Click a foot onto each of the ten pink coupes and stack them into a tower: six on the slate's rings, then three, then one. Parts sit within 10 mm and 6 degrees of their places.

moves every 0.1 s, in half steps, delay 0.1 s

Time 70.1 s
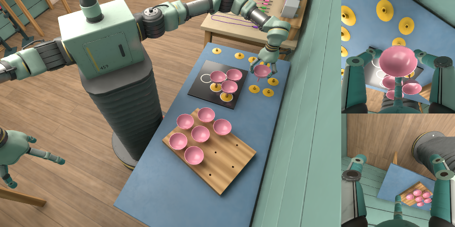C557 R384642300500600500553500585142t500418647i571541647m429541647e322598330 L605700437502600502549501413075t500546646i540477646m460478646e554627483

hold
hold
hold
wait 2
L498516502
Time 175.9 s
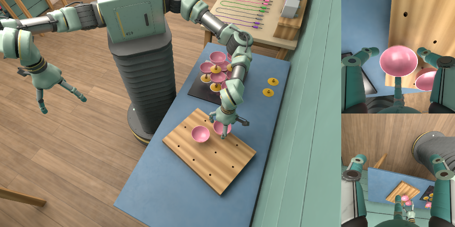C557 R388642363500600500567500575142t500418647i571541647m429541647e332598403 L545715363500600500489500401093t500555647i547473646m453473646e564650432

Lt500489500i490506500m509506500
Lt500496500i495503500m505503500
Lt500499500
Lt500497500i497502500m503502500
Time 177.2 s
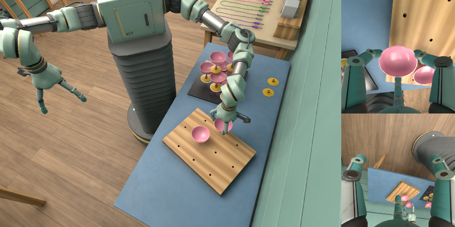C557 R388642363500600500567500575142t500418647i571541647m429541647e332598403 L546705364500600500491500400075t500545646i540477647m460477646e566644433

L568454559500472500500
L593476580500466500500
L605488592500462500500
L610494597502460500500
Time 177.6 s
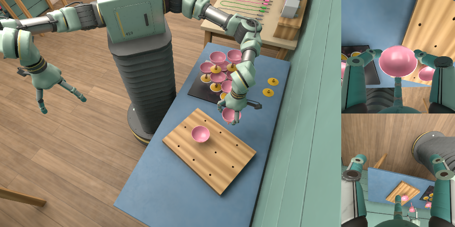C557 R388642363500600500567500575142t500418647i571541647m429541647e332598404 L559699375500600500509500400075t500545646i540477647m460477646e575641444

L610496597502460500500
L611494595500462500500
L611494595500462500500
L611494595500462500500
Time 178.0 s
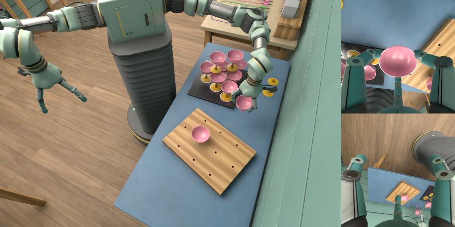C557 R388642363500600500567500575142t500418647i571541647m429541647e332598403 L577699390500600500531500405075t500545646i540477647m460477646e584639461

L608494597500460500500
L608494597500460500500
L608494597500460500500
L611494595500462500500
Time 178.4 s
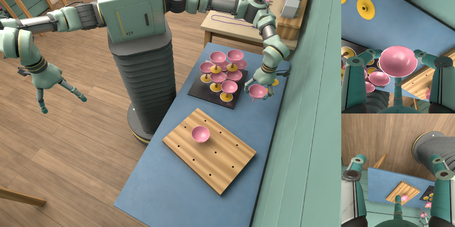C557 R388642363500600500567500575142t500418647i571541647m429541647e332598403 L596698406500600500551500414075t500545646i540477647m460477646e588637477

L610494597502462498500
L609494595500462498500
L605494592500462498500
L589494579500468500500
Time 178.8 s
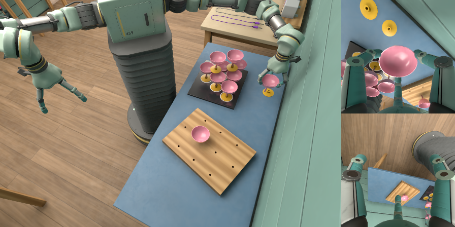C557 R388642363500600500567500575142t500418647i571541647m429541647e332598403 L614698421500600500569500427075t500545646i540477647m460477646e589634488

L568494563500476500500
L540494538500486500500
L517496519500492498500
hold
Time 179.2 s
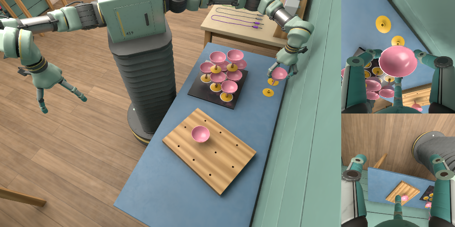C557 R388642363500600500567500575142t500418647i571541647m429541647e332598403 L623698429500600500576500435075t500545646i540477647m460477646e589633491

hold
hold
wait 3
L496496499
hold
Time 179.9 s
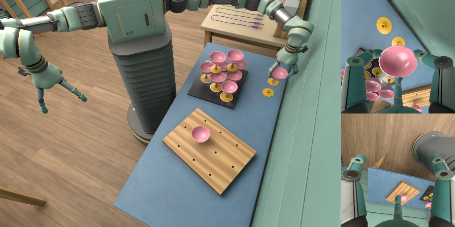C557 R388642363500600500567500575142t500418647i571541647m429541647e332598403 L623698429500600500577500436075t500545646i540477647m460477646e589633491

hold
hold
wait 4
L498522502500500502500
L498546502502500502500t500488498i482509496
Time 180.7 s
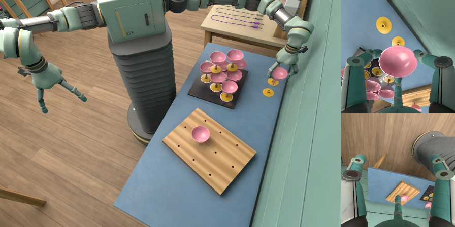C557 R388642363500600500567500575142t500418647i571541647m429541647e332598403 L623698429500600500577500436075t500545646i540477647m460477646e589633491

L498566502
L498568502
L498554502
L498536502
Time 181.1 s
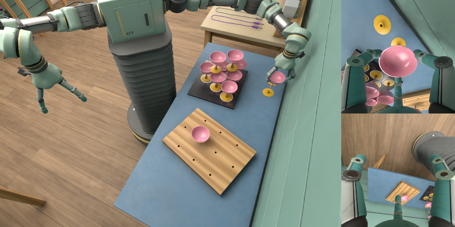C557 R388642363500600500567500575142t500418647i571541647m429541647e332598403 L623708429499600501577501436075t500545646i540477647m460477646e589637489

L498520502
L498514502
hold
hold
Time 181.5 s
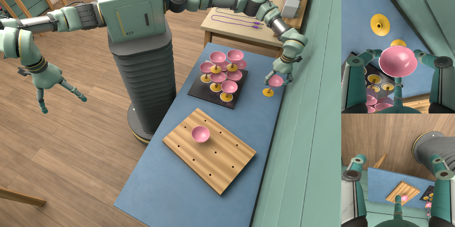C557 R388642363500600500567500575142t500418647i571541647m429541647e332598403 L623713429499600501577501436075t500545646i540477647m460477646e589638488

L498498502
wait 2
L498502502
L498508502t500491499i486507498m514507498
L498510502t500497500i495502500m505502500
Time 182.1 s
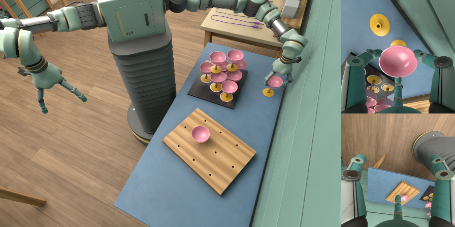C557 R388642363500600500567500575142t500418647i571541647m429541647e332598403 L623714429499600501577501436075t500545646i540477647m460477646e589638488

L498512502t500501500i501500500m499500500
L498526502t500502500i502499500m498499500
L497550504498500498500t500503500i503499500m498499500
L497574504m498499500
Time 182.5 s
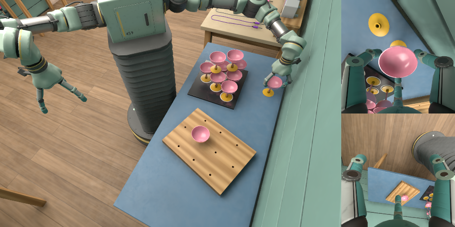C557 R388642363500600500567500575142t500418647i571541647m429541647e332598403 L623717429499600501577501436079t500547646i541476647m458476647e588640487

L499586504t500502500
L500580502
L499566504
L499548506
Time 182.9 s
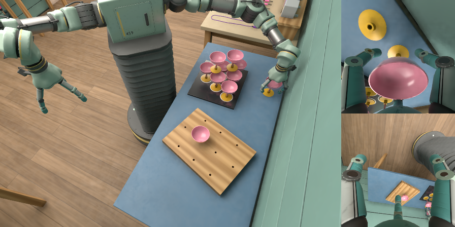C557 R388642363500600500567500575142t500418647i571541647m429541647e332598403 L623731429500600500577500436083t500550646i543475647m457475647e587647484

L499538508t500504500i504498500m496498500
L499540508t500506500i504497500m496498500
Li504497500m497498500
L497514504t500502501
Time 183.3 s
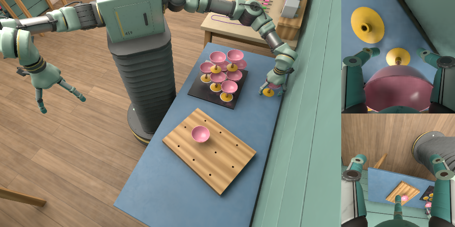C557 R387642363501600500567500575142t500418647i571541647m429541647e332598403 L623733429501600499577499436095t500556646i548472647m451472646e586648483

L496488501
L496450501502502502500t500497501i498501501m503501501
L498416502t500491500i491505500m509505500
L498392502m509505500
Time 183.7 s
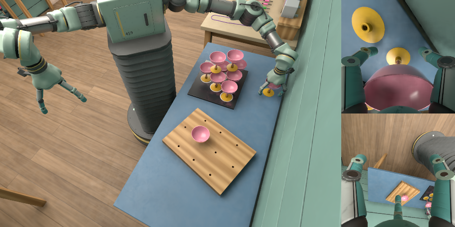C557 R389642363500600500567500575142t500418647i571541647m429541647e332598403 L623730429500600500577500436095t500556647i549472647m452472647e587645485

L495396503t500493499i492505499m508505499
L493428503t500504500i504498500m495497500
hold
hold
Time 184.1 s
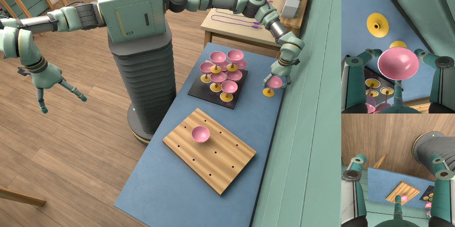C557 R388642363500600500567500575142t500418647i571541647m429541647e332598403 L623715429500600500577500436085t500551647i543475647m457475646e589639489

Lt500495500i496502500m504503500
Lt500490500i496502500m505503500
Lt500495500i496502500
Lt500495500i496503500m504502500
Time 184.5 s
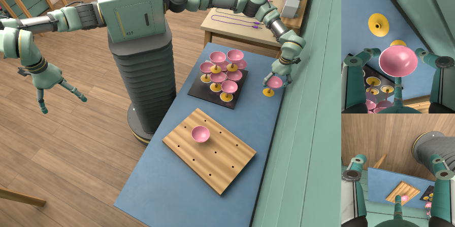C557 R388642363500600500567500575142t500418647i571541647m429541647e332598403 L623715429500600500577500436081t500547647i543475647m457476646e589639489

Li496503500m504502500
Lt500500499i499500500m501500500
Lt500495499i493504499m507504499
Lt500489498i486508498m514508498
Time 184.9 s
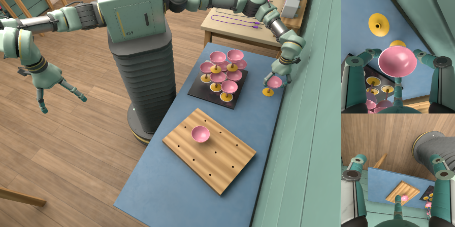C557 R388642363500600500567500575142t500418647i571541647m429541647e332598403 L623715429500600500577500436079t500546647i542476647m459476646e589639489

L498492502t500485497i482510496m518510496
L498474502
L496450501500498500500t500487498
L483418503500494500500
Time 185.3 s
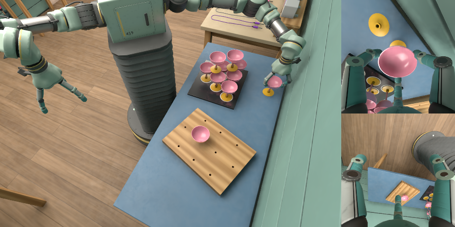C557 R388642363500600500567500575142t500418647i571541647m429541647e332598403 L623714429500600500577500436075t500544646i540477646m460477646e589638489

L464398506500492500500
L437396509500490500500
L413406510500488500500
L392422513500488500500
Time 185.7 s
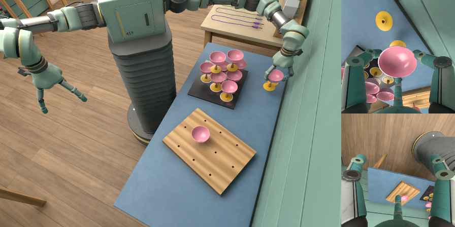C557 R388642363500600500567500575142t500418647i571541647m429541647e332598403 L617698430500600500579500439075t500544646i540477646m460477646e589631496

L382432513500488500500
L376440512500488500500
L375442514500488502500
L375444514500488502500
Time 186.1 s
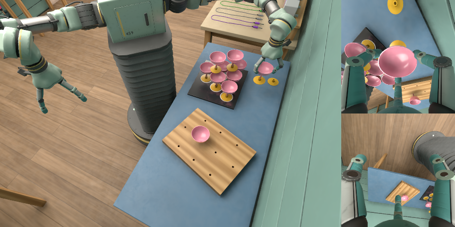C557 R388642363500600500567500575142t500418647i571541647m429541647e332598403 L598688432501600500583499445075t500544646i540477646m460477646e589627502

L375442514500488502500
L375442514500488502500
L377444514502488502500
L386454514502490502500
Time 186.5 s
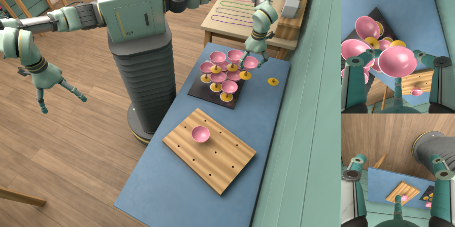C557 R388642363500600500567500575142t500418647i571541647m429541647e332598403 L578678434500600499587499451075t500544646i540477646m460477646e589626503

L400468512502492500500
L427494509500494500500
L454514506500494502500
L477520504500496502500
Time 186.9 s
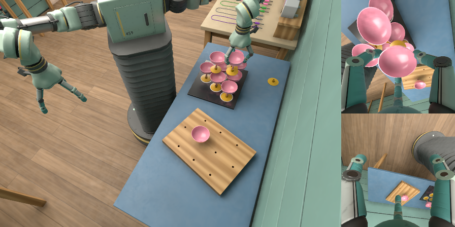C557 R388642363500600500567500575142t500418647i571541647m429541647e332598403 L563674435501600500589499455075t500544646i540477646m460477646e589627500

L491516502
hold
hold
hold
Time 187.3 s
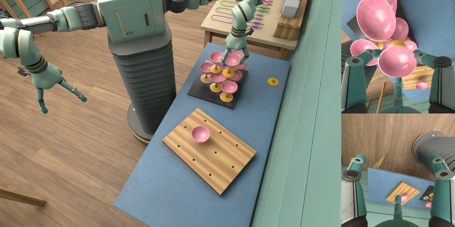C557 R388642363500600500567500575142t500418647i571541647m429541647e332598403 L561677435500600500590500456075t500544646i540477646m460477646e589627500

hold
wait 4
L500520502
L502542500500500502500
L502560502
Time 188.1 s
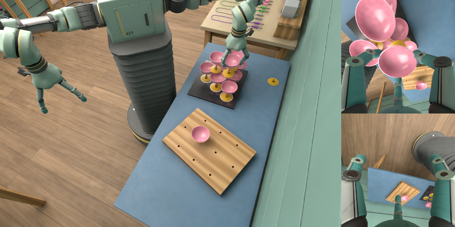C557 R388642363500600500567500575142t500418647i571541647m429541647e332598403 L561680435500600500590500456075t500544646i540477646m460477646e589628500

L502560502
L500546502
L498528502
L498512502
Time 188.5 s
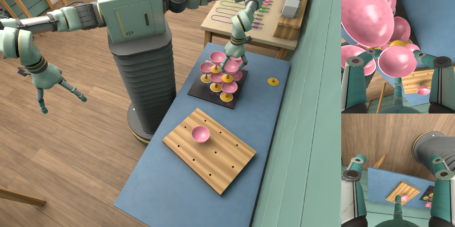C557 R388642363500600500567500575142t500418647i571541647m429541647e332598403 L562689435499600500590501456075t500544646i540477646m460477646e589629501

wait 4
Lt500494499i491505499m508505499
Lt500501500i500500501m500500501
Lt500502500i501499500m499499500
Lt500502500i502499500m498499500
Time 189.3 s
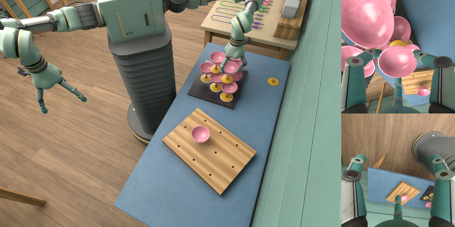C557 R388642363500600500567500575142t500418647i571541647m429541647e332598403 L561689435499600500590501456077t500546646i541476647m459476647e589629501

Lt500503500i503498500m497498500
Lt500506500i504498500m496498500
Lt500505500i502499500m497498500
hold
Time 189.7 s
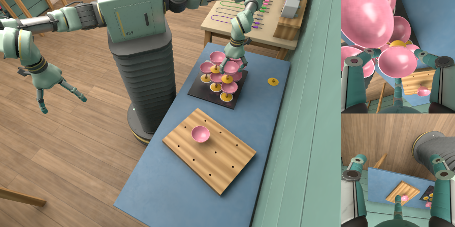C557 R388642363500600500567500575142t500418647i571541647m429541647e332598403 L561689435499600500590501456086t500550646i544474647m456475647e589629501

hold
hold
L500486502t500503500i503498500m497499500
L500466502
L497440495m498499500
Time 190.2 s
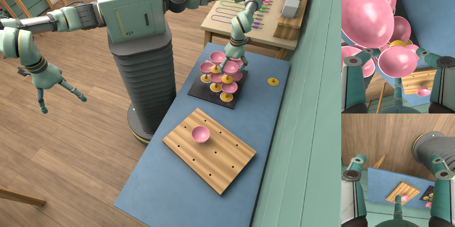C557 R388642363500600500567500575142t500418647i571541647m429541647e332598403 L562688435499600500590501456092t500554646i546473647m453473647e589629501

L490420486498502500500
L476426463500504500500
L463454436500504500500
L449492411500504500500
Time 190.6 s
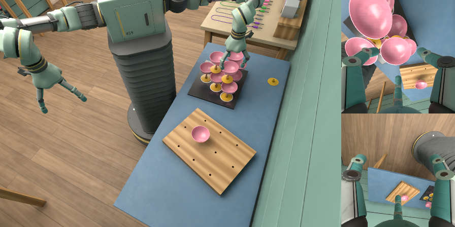C557 R388642363500600500567500575142t500418647i571541647m429541647e332598403 L559677430499600499589501455093t500555646i547473647m453473647e589630493

L442522396500504500500e488540364
L439538391500504498500
L439542389500504498500
L439546391500506498500
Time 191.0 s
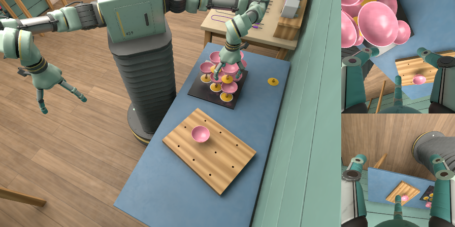C557 R388642363500600500567500575142t500418647i571541647m429541647e332598403 L550681413499600500588501453093t500555646i547473647m453473647e587636471

L439546391
L439546391498506500500
L439546389
L439546389498506500500
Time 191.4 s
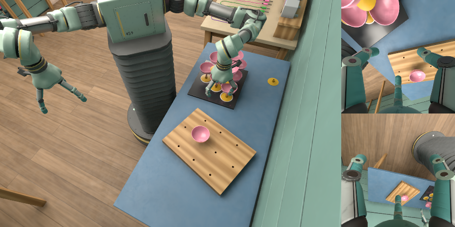C557 R388642363500600500567500575142t500418647i571541647m429541647e332598403 L540689394500600500587500450093t500555646i547473647m453473647e579642452

L439546389
L439546389498504500500
L439546389498504500500
L439546391498506500500e416512405
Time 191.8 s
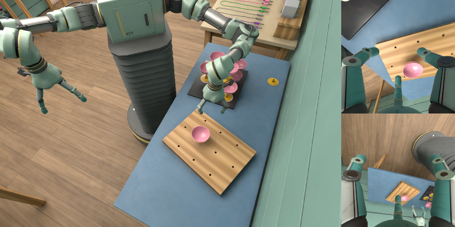C557 R388642363500600500567500575142t500418647i571541647m429541647e332598403 L529698376500600501586501448093t500555646i547473647m453473647e567647435

L440544393
L446540405498504500500
L459532423498504500500
L473520448
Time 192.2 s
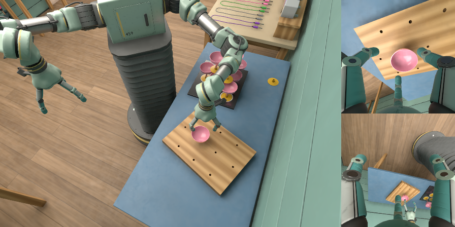C557 R388642363500600500567500575142t500418647i571541647m429541647e332598404 L520705359500600501584501446093t500555646i547473647m453473647e553648421

L487510473
L494502491
hold
hold
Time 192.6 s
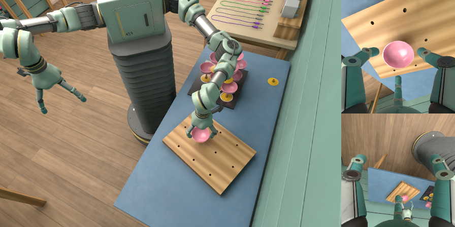C557 R388642363500600500567500575142t500418647i571541647m429541647e332598404 L518706355500600500584500445093t500555646i547473647m453473647e550649419

hold
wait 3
L504498503
hold
hold
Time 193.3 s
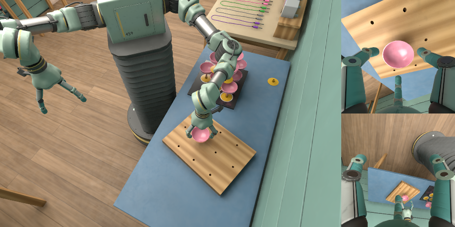C557 R388642363500600500567500575142t500418647i571541647m429541647e332598404 L518706355500600500584500445093t500555646i547473647m453473647e550649419

hold
L501496504
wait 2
L502514502
L502530502
L501544504e490516498
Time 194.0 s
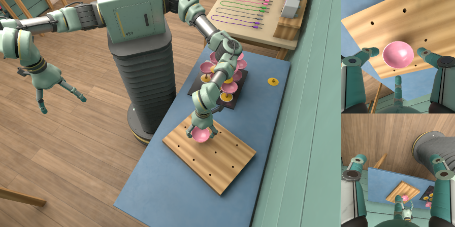C557 R388642363500600500567500575142t500418647i571541647m429541647e332598404 L518707355500600500584500445093t500555646i547473647m453473647e550650419

L501544504
L501530504
hold
L500502502
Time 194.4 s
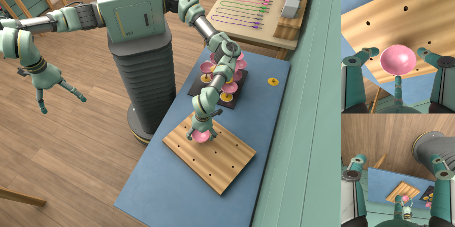C557 R388642363500600500567500575142t500418647i571541647m429541647e332598403 L519714355500600500584500445093t500555646i547473647m453473647e549652419

Lt500495500i497502500m504502500
Lt500489500i490506500m510505500
Lt500496500i495503500m505503500
Lt500498500m502501500
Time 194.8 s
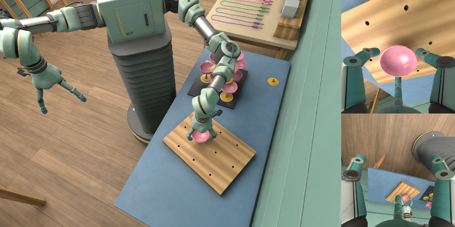C557 R388642363500600500567500575142t500418647i571541647m429541647e332598404 L518715355500600500584500445080t500548646i542476647m458476647e549652419

Lt500498500i497502500m503502500
Lt500491499i490506498m510506498
Lt500486498i483510497m517510497
Lt500486498i482510496m518510496
L502494502
L502474502
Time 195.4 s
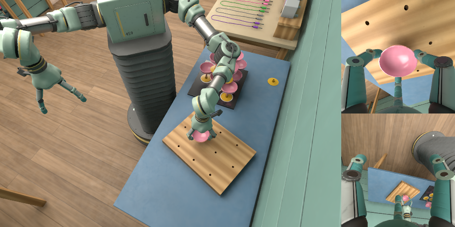C557 R388642363500600500567500575142t500418647i571541647m429541647e332598404 L518715355500600500584500445075t500545646i540477646m460477646e549652419

L501450504500498500500
L507426507500496500500
L515418517500492500500
L542432536500488500500
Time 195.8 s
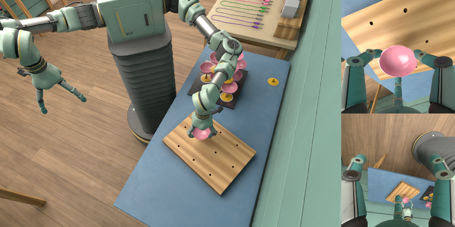C557 R388642363500600500567500575142t500418647i571541647m429541647e332598404 L519707355500600500584500446075t500545646i540477646m460477646e550648419

L570454560500486500500
L597476579500482500500
L610488589500480500500
L613494594502480500500
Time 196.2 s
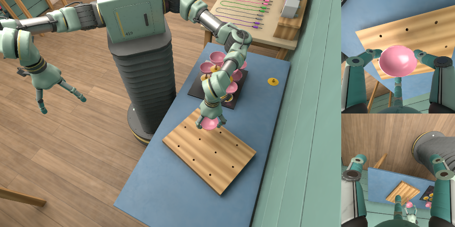C557 R388642363500600500567500575142t500418647i571541647m429541647e332598404 L532699366500600499589499455075t500545646i540477646m460477646e564643430

L613496596502480500500
L613496594502480500500
L613496594500478500500
L613496594500478500500
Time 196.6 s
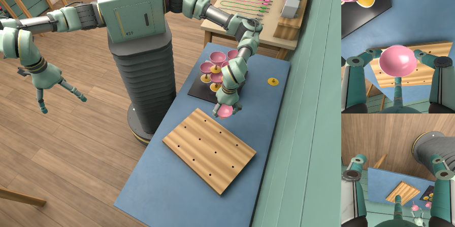C557 R388642363500600500567500575142t500418647i571541647m429541647e332598403 L551699381500600500594500466075t500545646i540477646m460477646e577642447

L613496594500480500500
L613496594500480500500
L613494594500480500500
L613494594500480500500
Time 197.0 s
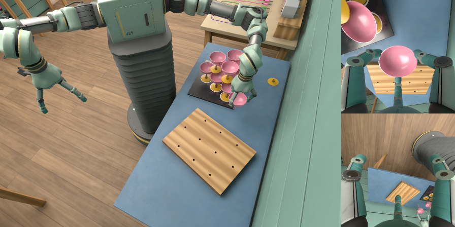C557 R388642363500600500567500575142t500418647i571541647m429541647e332598403 L570699396500600500597500477075t500545646i540477646m460477646e585640466

L613494592502480500500
L613496594502480500500
L611496594500478500500
L611494594500478498500
